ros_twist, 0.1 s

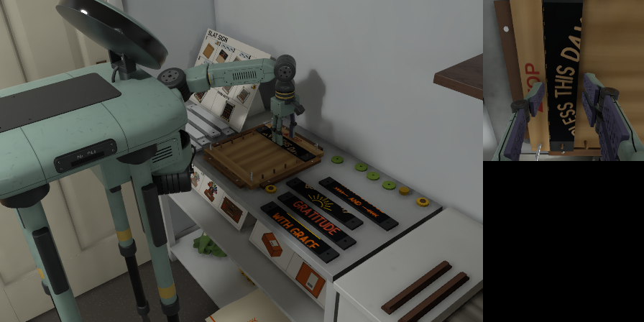R 700 79 45, 0 0 -100, -100 0 0, 52. Base. Camera -187 -972 848, 46 70 -55, 81 -58 -5

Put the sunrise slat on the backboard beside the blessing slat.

twist: {linear: {x: -0.068, y: -0.184, z: 0.049}, angular: {x: 0.00, y: 0.00, z: 0.00}}
gripper: {position: 0.055}
cmd_vel: {linear: {x: 0.000, y: 0.000}, angular: {z: 0.00}}
